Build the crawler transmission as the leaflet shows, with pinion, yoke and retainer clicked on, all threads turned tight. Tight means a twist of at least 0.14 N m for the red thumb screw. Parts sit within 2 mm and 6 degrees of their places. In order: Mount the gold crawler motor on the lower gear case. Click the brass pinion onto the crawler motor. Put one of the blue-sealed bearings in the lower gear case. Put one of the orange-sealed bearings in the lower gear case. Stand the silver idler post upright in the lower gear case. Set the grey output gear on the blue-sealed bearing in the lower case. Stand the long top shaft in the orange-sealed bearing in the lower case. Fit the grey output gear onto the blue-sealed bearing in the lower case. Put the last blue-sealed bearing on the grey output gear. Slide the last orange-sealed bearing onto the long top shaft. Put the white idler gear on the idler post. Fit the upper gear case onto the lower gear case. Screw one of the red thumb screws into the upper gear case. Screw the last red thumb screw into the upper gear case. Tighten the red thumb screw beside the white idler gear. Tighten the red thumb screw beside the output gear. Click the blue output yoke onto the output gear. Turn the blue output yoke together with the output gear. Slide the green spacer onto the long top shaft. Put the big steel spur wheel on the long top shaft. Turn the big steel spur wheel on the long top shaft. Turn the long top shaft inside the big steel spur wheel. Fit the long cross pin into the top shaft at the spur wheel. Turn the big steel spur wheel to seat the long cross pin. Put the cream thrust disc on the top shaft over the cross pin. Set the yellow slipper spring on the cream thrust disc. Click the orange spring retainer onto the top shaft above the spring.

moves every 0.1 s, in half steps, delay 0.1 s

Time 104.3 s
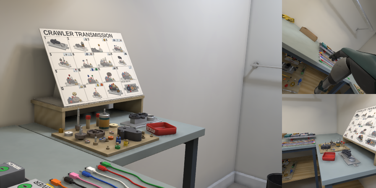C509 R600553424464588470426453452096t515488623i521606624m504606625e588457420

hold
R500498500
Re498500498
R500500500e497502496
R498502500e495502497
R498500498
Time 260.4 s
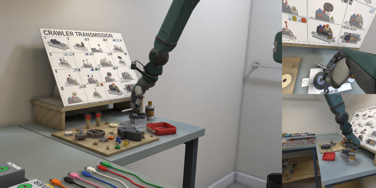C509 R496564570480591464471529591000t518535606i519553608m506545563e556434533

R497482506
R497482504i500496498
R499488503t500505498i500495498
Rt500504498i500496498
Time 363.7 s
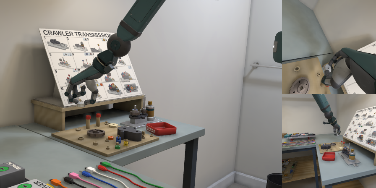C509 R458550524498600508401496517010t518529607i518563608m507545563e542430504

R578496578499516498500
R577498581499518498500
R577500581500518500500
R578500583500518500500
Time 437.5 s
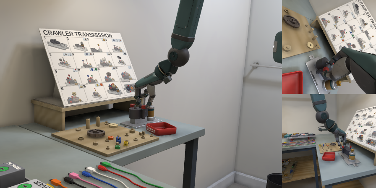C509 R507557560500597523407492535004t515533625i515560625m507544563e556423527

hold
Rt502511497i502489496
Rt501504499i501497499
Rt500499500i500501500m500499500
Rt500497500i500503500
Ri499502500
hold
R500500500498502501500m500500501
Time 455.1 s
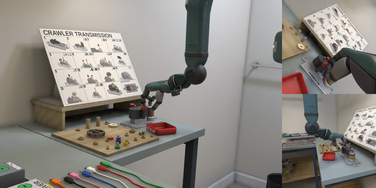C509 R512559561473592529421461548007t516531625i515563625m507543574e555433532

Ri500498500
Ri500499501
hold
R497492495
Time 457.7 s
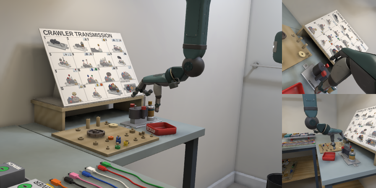C509 R507552557473593525419464547057t515497624i515595627m507543574e555426527

R498498508486508496500t500512492i500494498
R498500508486508496500t501513484i500493489
R499500507486508496500t501511486i501489482
R499498507485508497500t501511490i501490484
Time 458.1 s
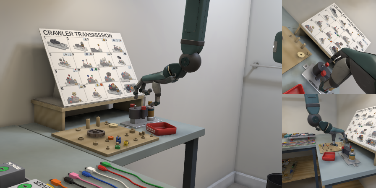C509 R507552558477596517421471555032t516515610i515581616m507543574e556423527

R499498507485510497500t501510496i501491491
R498500508486508496500t500506499i501490498
R499500507486508496500
R499500507486508496500
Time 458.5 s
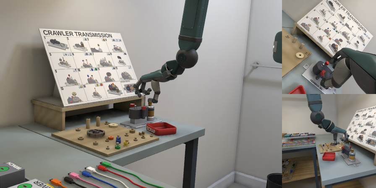C509 R507552559480598509425479562018t517523606i517570608m507543574e558422528

R499502507486510496500i500496500
R498506508486510494500
R499510507486510494500t501502500i500498500
R498514505489508497500t501504500
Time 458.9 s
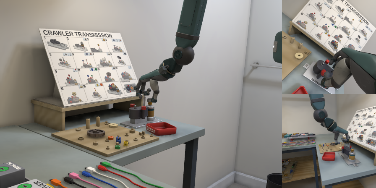C509 R507554560484599500429488569015t517524607i517566608m507543574e558421528

R500518504492506498500t501503499i501496499
R499518503t500502500i500500501
R499514503497502499500t500503499i501496499m500500499
R500510500t500501500i500502500m500500501
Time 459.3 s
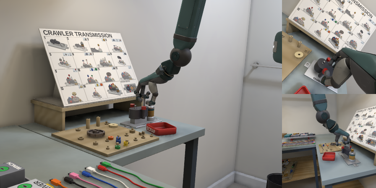C509 R506557561485599497431492572011t517528606i518564608m507543574e558424529

hold
hold
Rt500499500
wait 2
R501510502
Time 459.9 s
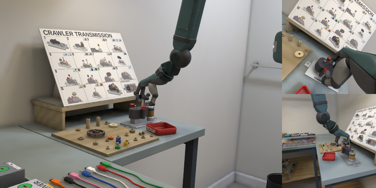C509 R507558561485599496431492572012t517528606i518566608m507543575e557424529

R501520502
R500522500
R500516500
hold
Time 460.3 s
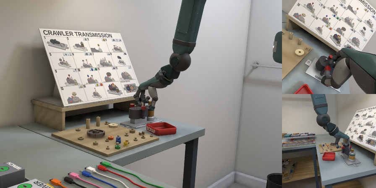C509 R506561561485599496431492572012t517528606i518566608m507543575e556427530

hold
hold
Rt500505500i500495500
hold
Ri500495500
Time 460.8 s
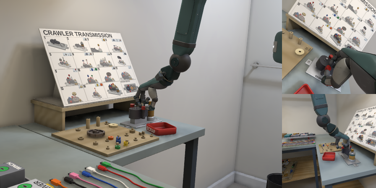C509 R507562561485599496431492572007t517531606i518563608m507543575e556428530

R500500500t500498500i500495500
Ri500499500
Rt501502498i501498498m500500499
Rt501506498i501495497m500500497
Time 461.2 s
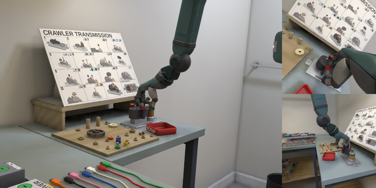C509 R507562561485599496431492572007t517530606i518561608m507543574e556428530

Rt501508497i502493496
R500500500i501493497m500500497
Rt500508497i501492497m500500497
Rm500500497
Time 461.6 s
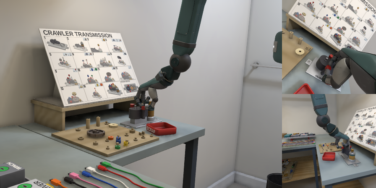C509 R507562561485599496431492572005t518532606i518560607m507544571e556428530

Rt501507497m500500497
Ri502491496m500500497
hold
Rm500500497
hold
Rm500500497
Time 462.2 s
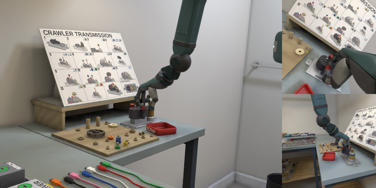C509 R507561561485599496431492572005t518532606i519560608m507544565e556427530

hold
hold
Rm500501499
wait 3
Rt501505498i501496498m500500501
Rt500498500i500504500m500500502
Rt499498500i501505500m500499503
Rt496498500i504503500m500499503
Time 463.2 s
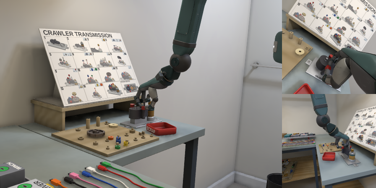C509 R507562561485599496431492572007t518531606i519562608m507544564e556428530

Rt492500500i507500500m500500503
Rt491502500i509497500
Rt493503500i506496500
Rt499505499i501494499m500500501
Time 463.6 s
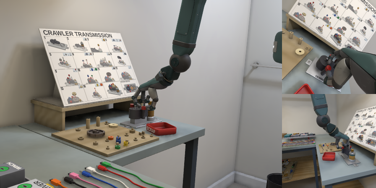C509 R507562561485599497431492572007t509531606i527562608m507544567e556428530

Rt504509498i496491497m500500501
Rt507511497i495489496
Rt509509497i496491497m500500501
Ri496492497
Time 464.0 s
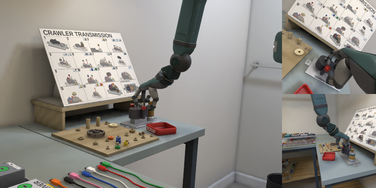C509 R507561561484599497431492572001t508534607i527557607m507544568e557427530

Ri495493496
Rt510509495m500500501
Rt511509495i496492495
hold
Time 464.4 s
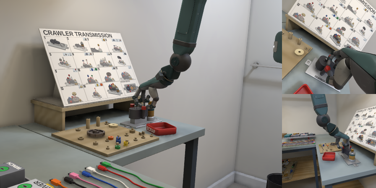C509 R507561561485599497431492572002t508534607i524558608m507544569e556427530

Rt512509495i496492496
hold
Rt513510494
Rt510498499i499501500
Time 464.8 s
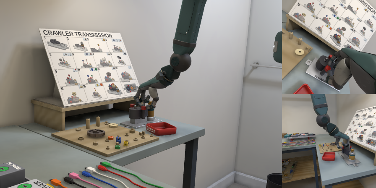C509 R507561561485599497431492572003t510534607i519559608m507544570e556427530

Rt509497499i499505500
Rt506497499
Rt499498499i502503500
Rt493500500i507500500
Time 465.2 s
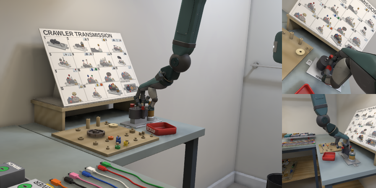C509 R506562560485599496431492572009t519530606i518564608m507544570e556428530

Rt490501500i510498500
Rt490502500i509497500
Rt496504500i504495499
Rt502508499i499492498
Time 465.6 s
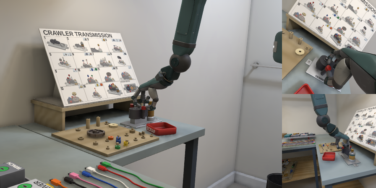C509 R507561561485599496431492572007t508531606i528562608m507544570e556428530

Rt506511497i495489496
Rt508509497i494490496
hold
Rt509509496
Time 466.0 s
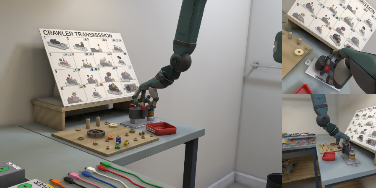C509 R507561561484599497431492572001t508534607i526557607m507544570e556427530

Rt510509495i496493496
Rt511509495
Rt512509495
Ri497492496
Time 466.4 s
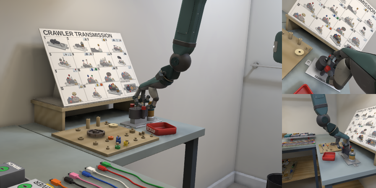C509 R507561561485599497431492572002t508534607i523559607m507544570e556427530

Rt513509495
Rt513509495
Rt511508496
Rt510504497i499496498
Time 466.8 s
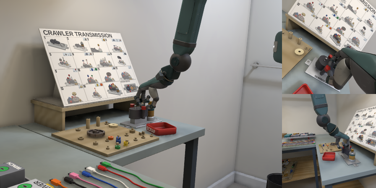C509 R507561561485599496431492572002t509534606i519559608m507544570e556427530

Rt511498499i499503500
Rt511495500i499506501
Rt509496500
Ri500503500
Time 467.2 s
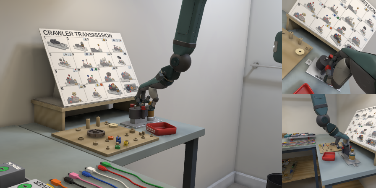C509 R506562560485599496431492572008t518531606i518563608m507544570e556428530

Rt500499500i501501500
Rt499500500
R501500502t499500500i499500500
Rt499499500i499501500m500500503
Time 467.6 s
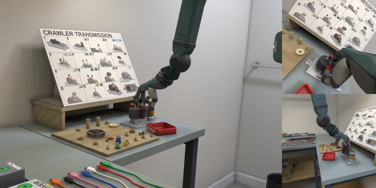C509 R507562561485599496431492572010t519529606i519565608m507544570e556428530

Rt499498500m500499505
R499500498
hold
hold
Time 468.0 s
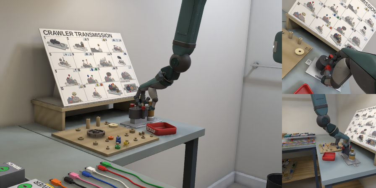C509 R507562561485599496431492572012t518528606i518566608m507543574e556428530

hold
hold
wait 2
R500498500
R499484503502498499500
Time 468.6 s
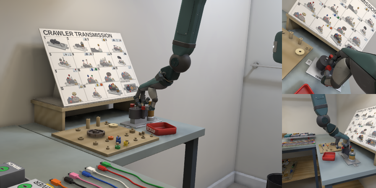C509 R506562561485599496431492572012t518528606i518566608m507543575e556428530

R494472506503496496500
R481472515504490491500
R466482525506484486500
R460492531508482485500
